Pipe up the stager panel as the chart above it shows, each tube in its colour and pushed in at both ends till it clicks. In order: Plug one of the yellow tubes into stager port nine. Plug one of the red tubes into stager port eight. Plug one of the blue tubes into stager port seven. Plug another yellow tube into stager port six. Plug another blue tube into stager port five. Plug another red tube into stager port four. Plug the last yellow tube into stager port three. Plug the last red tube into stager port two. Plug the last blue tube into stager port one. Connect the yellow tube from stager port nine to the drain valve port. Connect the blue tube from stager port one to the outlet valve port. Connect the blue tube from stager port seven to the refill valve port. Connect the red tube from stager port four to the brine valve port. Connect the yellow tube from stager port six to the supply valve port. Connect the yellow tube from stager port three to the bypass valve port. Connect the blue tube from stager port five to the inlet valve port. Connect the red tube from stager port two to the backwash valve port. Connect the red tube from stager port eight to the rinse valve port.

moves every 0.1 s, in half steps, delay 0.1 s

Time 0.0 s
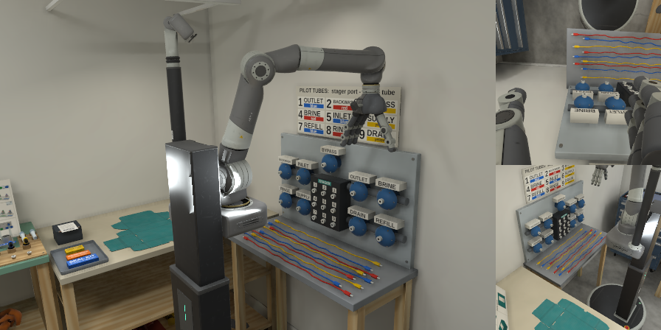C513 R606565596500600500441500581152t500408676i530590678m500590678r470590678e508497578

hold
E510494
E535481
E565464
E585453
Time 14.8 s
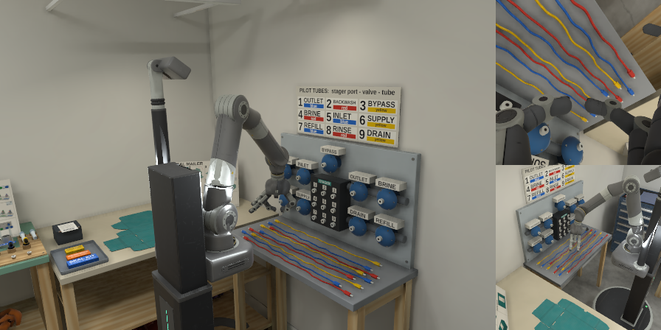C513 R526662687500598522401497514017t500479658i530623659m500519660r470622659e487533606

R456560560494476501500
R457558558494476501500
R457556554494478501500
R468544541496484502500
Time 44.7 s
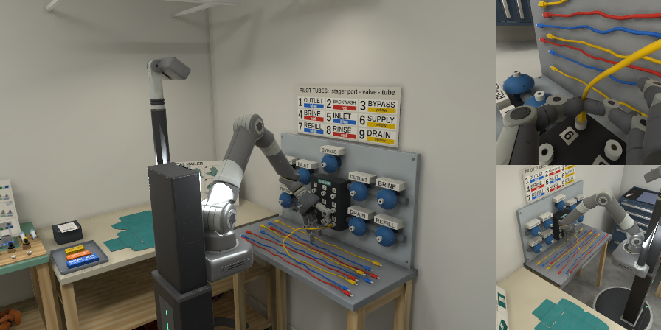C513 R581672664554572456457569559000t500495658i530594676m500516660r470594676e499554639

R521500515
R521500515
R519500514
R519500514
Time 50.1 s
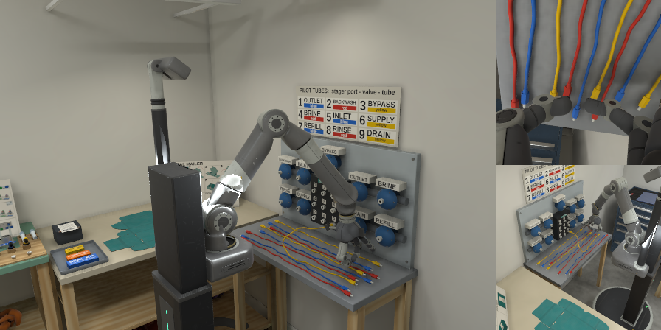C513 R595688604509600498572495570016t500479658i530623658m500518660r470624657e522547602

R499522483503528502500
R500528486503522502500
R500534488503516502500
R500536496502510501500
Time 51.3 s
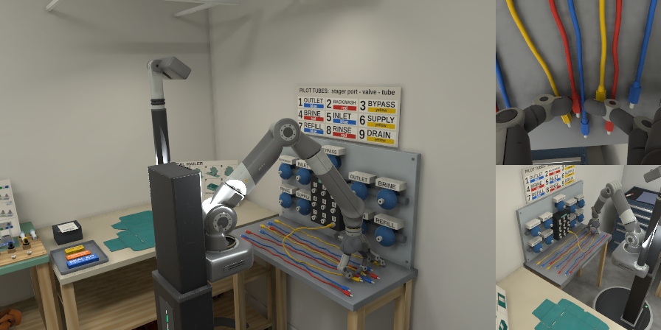C513 R598699605506600499586495551014t500480658i530623658m500518659r470624657e530554605

R480512521m500501501
R490512513t500500501
R494510506m500502502
Rt500499502
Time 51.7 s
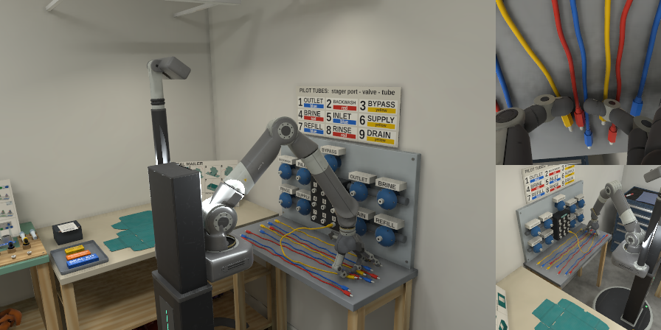C513 R595700608507600499586495551013t500481657i530623658m500517659r470624657e529554607

Rt500498502
Rm500502502
hold
Rt500503502m500498502
R498506503t500504501m500496501
R499506502
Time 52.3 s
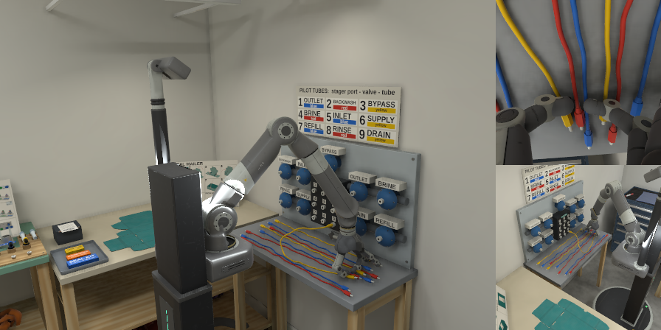C513 R595700608506600499586495551010t500483658i530623658m500516660r470624657e529554607

Rt500504500m500495500
R498506499t500504500m500495500
hold
Rt500503500m500495500
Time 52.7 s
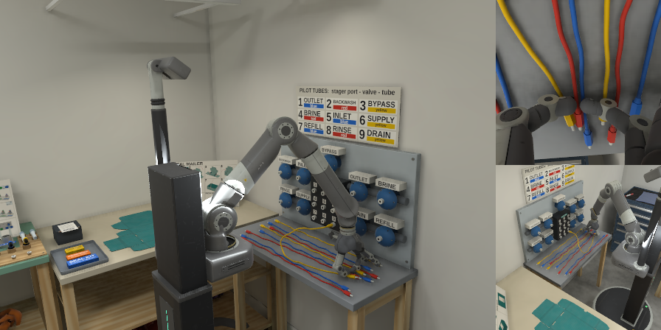C513 R595700609506600499586495551002t500486658i530623658m500512660r470624657e529554607

Rt500503500m500495500
Rt500504500m500500501
Rt500501499i500501499m500498499
R498508499t500505497i500499501m500490495r500496504
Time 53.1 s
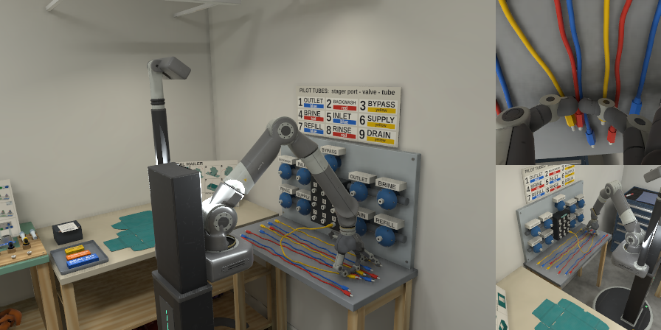C513 R595700608506600499586495551000t500488658i530623658m500511660r470624657e529554607

Rt500509494i500495504m500483490r500493506
Rt500512493i500492507m500480488r500493506
R498508499i500491507m500480488r500492506
Ri500492506r500492506
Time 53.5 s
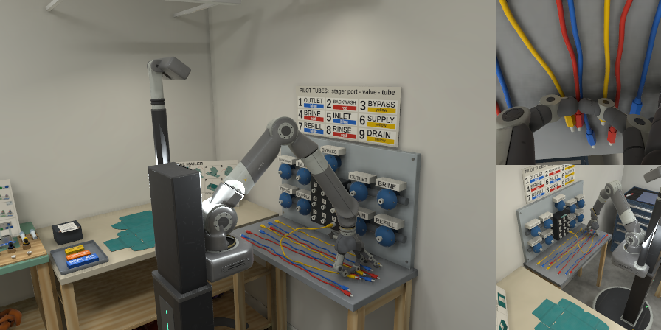C513 R595700609507600499586495551000t500488657i530616664m500510659r470617663e529554607

Ri500492506r500492506
Ri500492505r500492505
Rr500492505
Ri500497502r500493504
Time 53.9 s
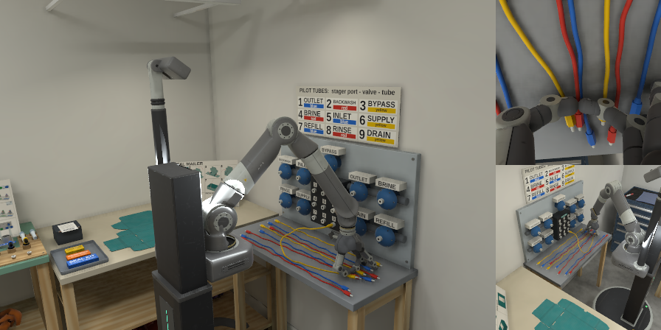C513 R595700609507600499586495551000t500488657i530609670m500510659r470607670e529554607

R498504499i500494503r500493504
R498480499i500493504r500494503
R497450501499498502500i500495503m500480487r500494503
R492422509499486502500t500513492i500495503m500480487r500496502
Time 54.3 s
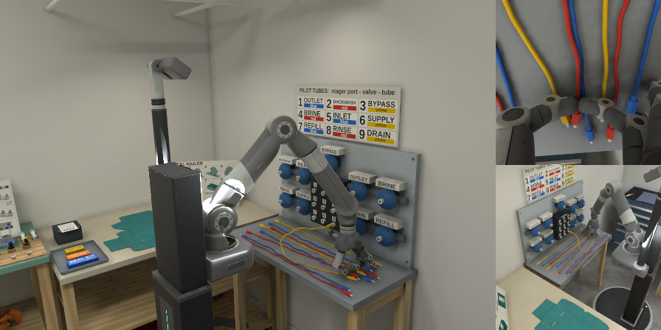C513 R595697609506600499586495552000t500488658i530603673m500509660r470601674e528553606

R486410519497476501500i500496502r500496502
R481416526496470502500i500497501r500496502
R476428532495464504500r500497501
R473440535493464503500i500498501
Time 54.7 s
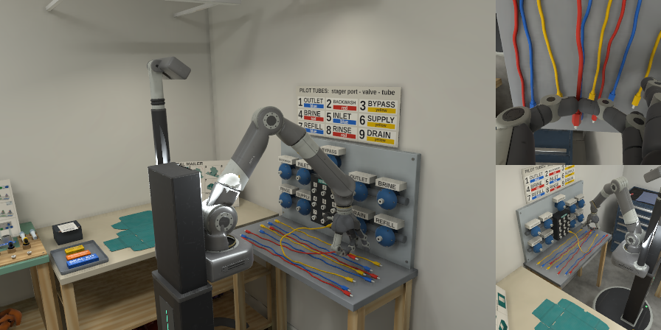C513 R590676614506600498571497570000t500488658i530599675m500509660r470596676e513542603

R472448537492464505500i500496501r500499500
R473454540490464505500
R473460540489466503500i500497501
R472464541489466503500
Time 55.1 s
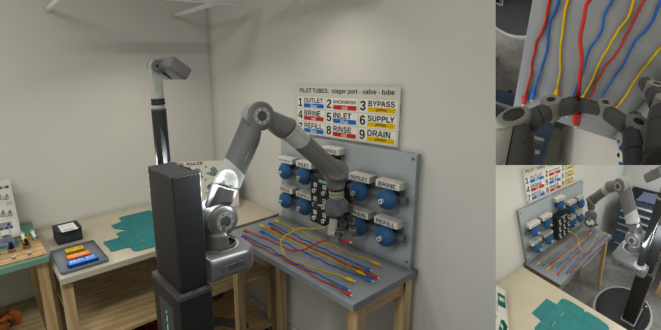C513 R584666622505600493549504587000t500488658i530595676m500509660r470595676e505538603

R471468543488466504500
R473474544487466502500
R474478545487466502500
R474482545487466502500
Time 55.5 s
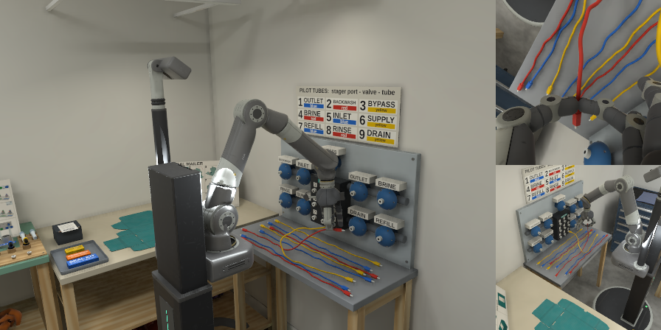C513 R579660631507599486528511595000t500488658i530595676m500509660r470595676e501536604

R476486546486466500500
R477490549487466499500
R478494550488468497500
R481498549486468496500
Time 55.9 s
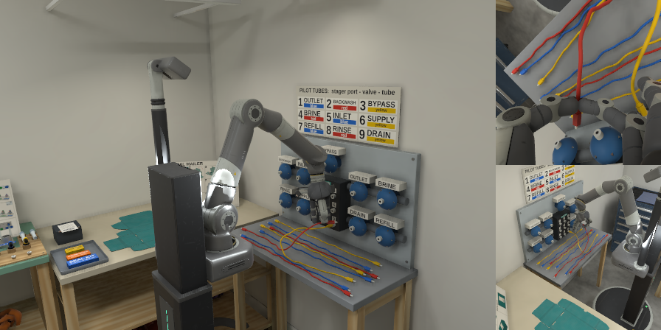C513 R573657643513597478499523597000t500488658i530595676m500509660r470595676e497536608

R481502549486466496500
R479508548486466496500
R480512547487468494500
R483518543485468493500
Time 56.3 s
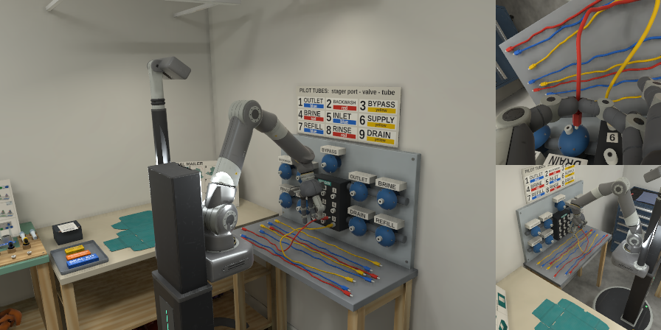C513 R569658653523593472475533591000t500488658i530595676m500509660r470595676e496538614

R482526541486468492500e487512537
R480532537486468492500
R480538532486468489500
R490544531489470488500
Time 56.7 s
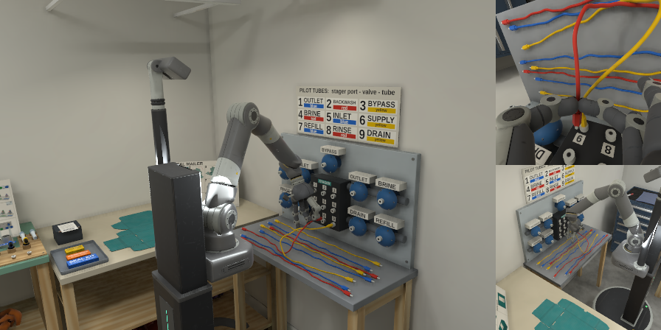C513 R565664661534589469458544580000t500488658i530595676m500509660r470595676e494540621

R500546531489476491500
R514536527493486493500
R523524524498492496500
R517510515
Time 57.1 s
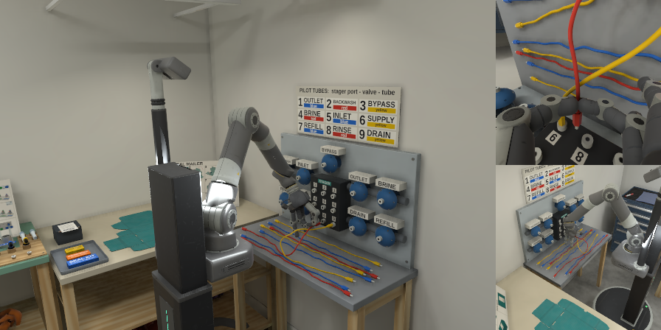C513 R568673668545584469450552569000t500488658i530595676m500509660r470595676e495547632

hold
hold
hold
hold
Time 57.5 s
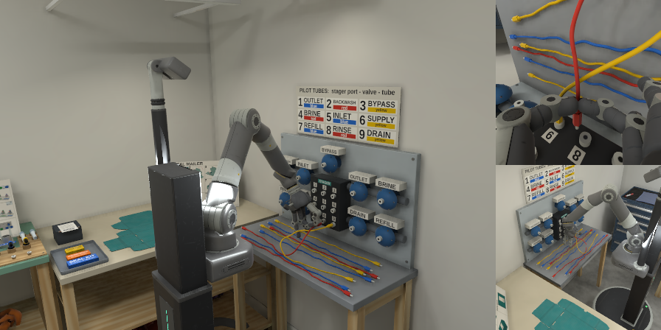C513 R568673669545584469449552569000t500488658i530595676m500509660r470595676e495547632

hold
R500502514
R502504527
R502504527
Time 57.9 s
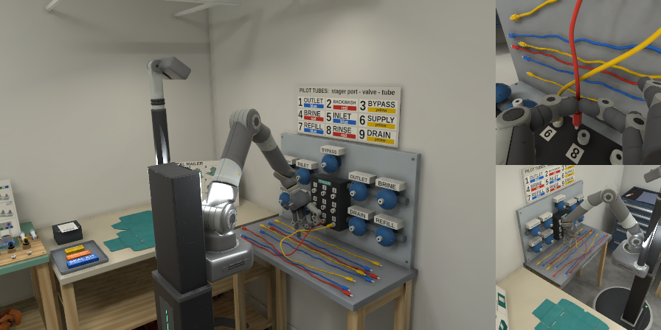C513 R568674671545584470449552569000t500488658i530595676m500509660r470595676e496547633

R502502520
R505502510
R509504505
R511506502
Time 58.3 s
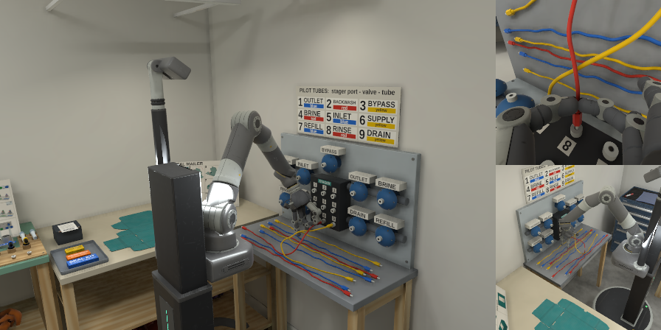C513 R570675675545584469450552569000t500488658i530595676m500509660r470595676e497550636

R510504504
R508496510
R508490514
R509490515
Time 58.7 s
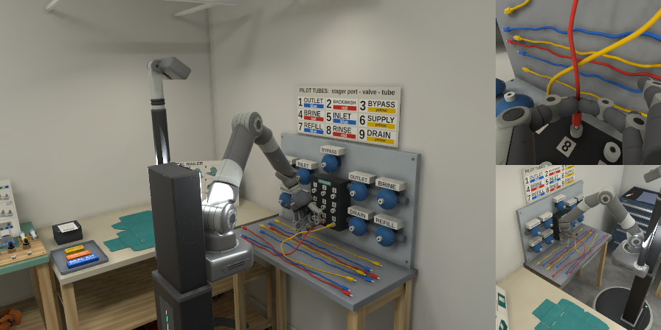C513 R571674676545584469450552569000t500488658i530595676m500509660r470595676e498551636

R515496514
R519500514
R521500515m500479487
R521500515
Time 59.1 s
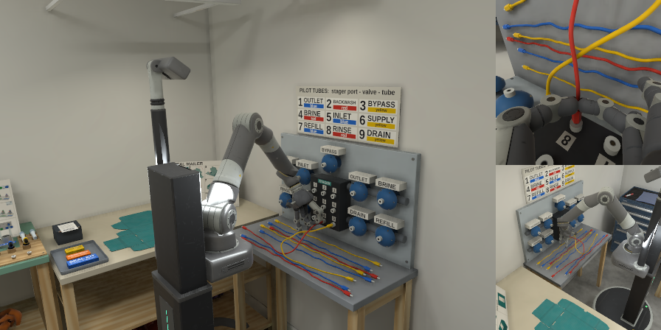C513 R572674678545584469450552569000t500488658i530595676m500509660r470595676e499552637

R519502514
hold
R519500512
hold
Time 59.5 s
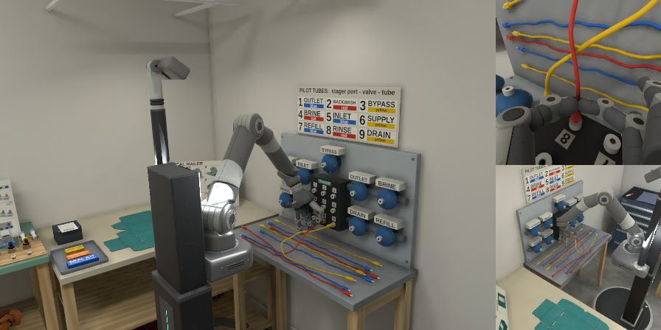C513 R573674678544584469450552569000t500488658i530595676m500509660r470595676e499553638

hold
hold
R507498504t500511493i500503499m500482488r500503499
R497496498t500503496i500514493m500492494r500514493
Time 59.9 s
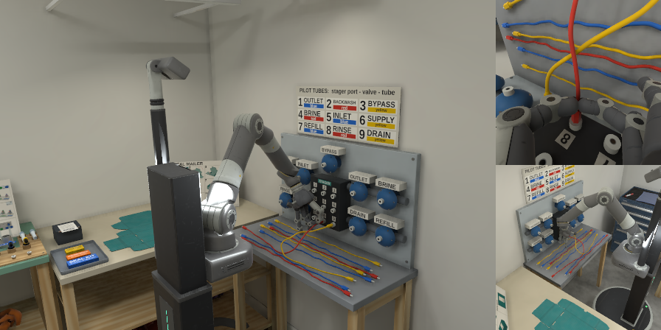C513 R572674678545584469450552569000t500488658i530595676m500509660r470595676e499553638

R501498498t500495499i500517491m500504498r500521487
R504500500t500492500i500520487m500509500r500524484
Rt500491501i500516489m500510501r500516489
Rt500494501i500514489r500510492
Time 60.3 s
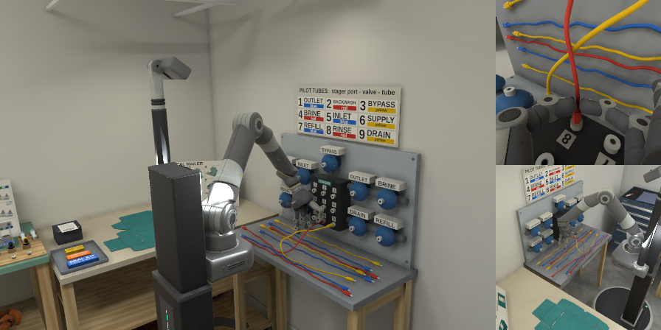C513 R572674677545584470450552569010t500482657i530616664m500516660r470620661e498551637

Rm500503501r500505496
hold
Rr500504496
R497496501m500499500r500502498
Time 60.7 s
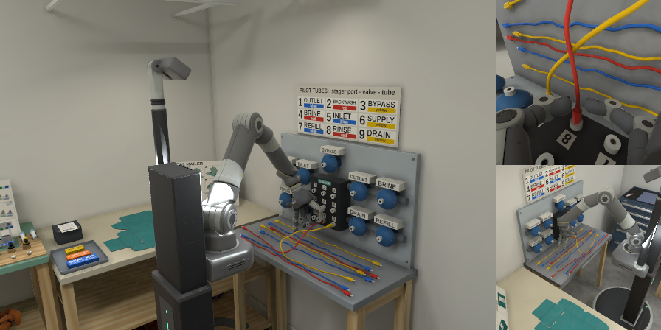C513 R572674677545584470450552569016t500479658i530624657m500519660r470623658e498551637

R483480504
R470464507t500501500r500503497
R459458512502496501500
R454466517504492505500
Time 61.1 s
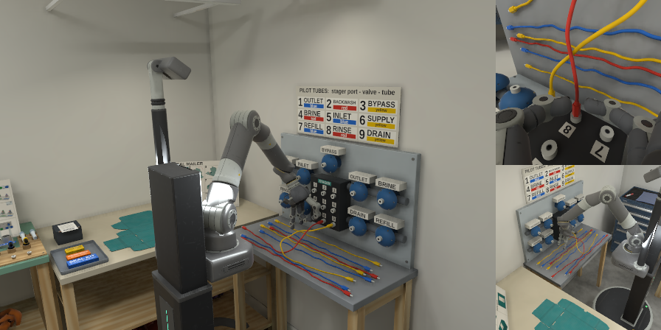C513 R566667679545584471448551568015t500480658i530625657m500518660r470622659e494547633

R453486523507484507500
R453502530510476511500
R451512533510472514500
R450516535512470515500
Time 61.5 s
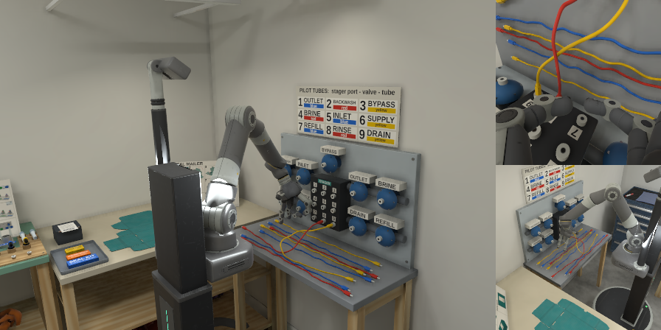C513 R555667686543589484434543561014t500480657i530625657m500518660r470622659e491543628

R450514535512470515500
R450514535511472516500
R447514536508472517500
R449514537508470517500
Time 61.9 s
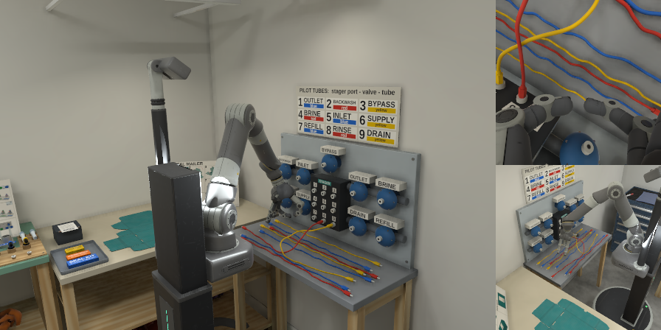C513 R545670693535594498419531550014t500480657i530625657m500518660r470622659e491542625

R449514537508470517500
R450514535507470519500
R450516535505470519500
R450516535505470519500
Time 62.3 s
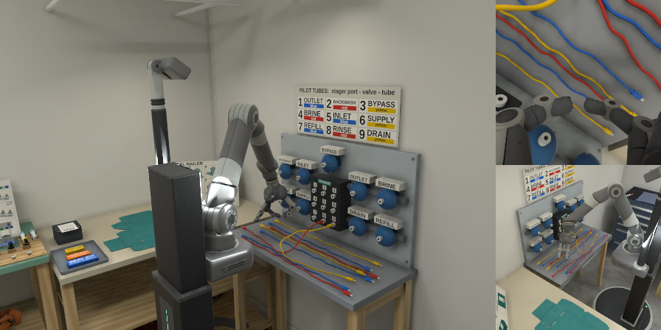C513 R533673701522597509406518530014t500480657i530625657m500518660r470622659e494542623

R450516535505472519500
R452516536503472518500
R453516534503472518500
R454516533500472519500
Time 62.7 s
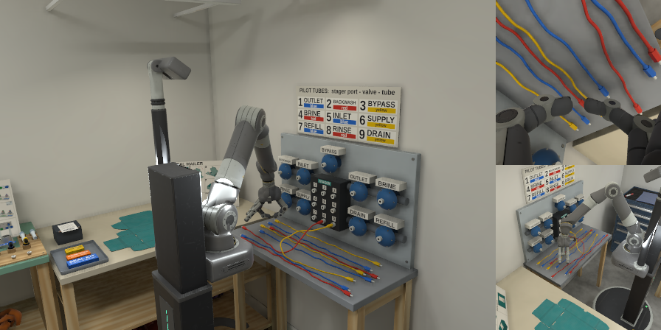C513 R521677710506599514400505508014t500480657i530625657m500518660r470622659e501545625

R465510526500478514500
R477508519501486510500
R488504509501492506500
hold
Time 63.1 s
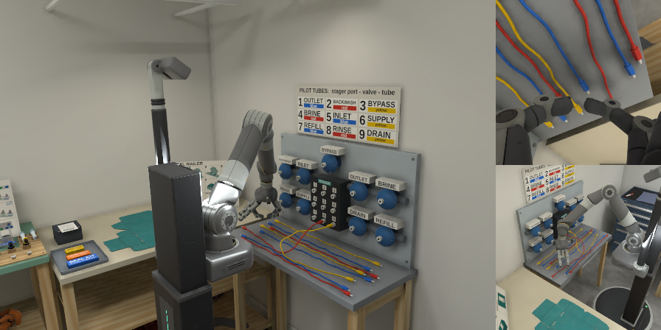C513 R514679715495599515400496493014t500480657i530625657m500518660r470622659e507549627

hold
R498500499
hold
hold
R500508500497492501500
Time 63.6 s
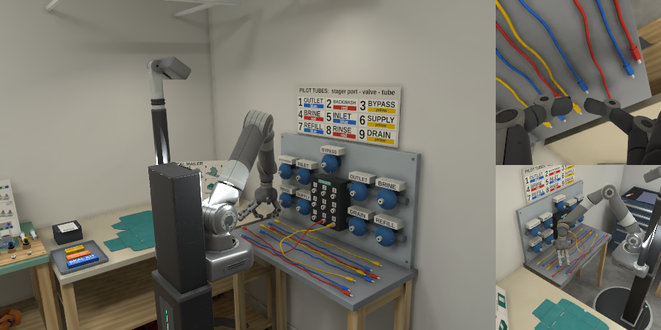C513 R514679715494599515400495493014t500480657i530625657m500518660r470622659e508550627

R500518500496484500500
R500530500494476499500
R498534499492470497500
R500534500492468497500
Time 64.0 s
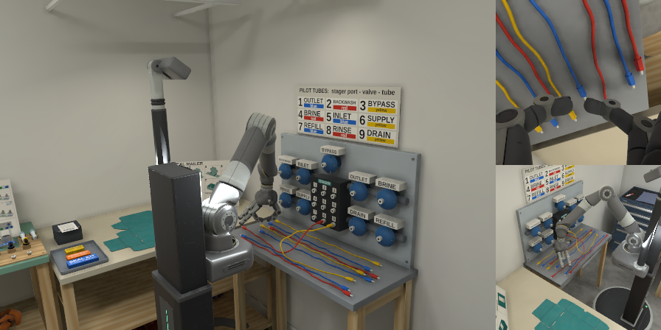C513 R513685715493599509403495476014t500480657i530625657m500518660r470622659e512554632

R500532500492468497500
R500530500493470496500
R499532497495474497500
R500538500497482498500
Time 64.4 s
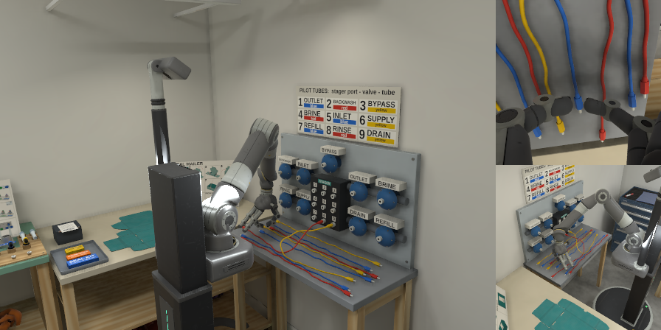C513 R513691714494600503410495456014t500480657i530625657m500518660r470622659e514559636

R500544500498490499500
R500540500498494499500
R500530500
R500516500
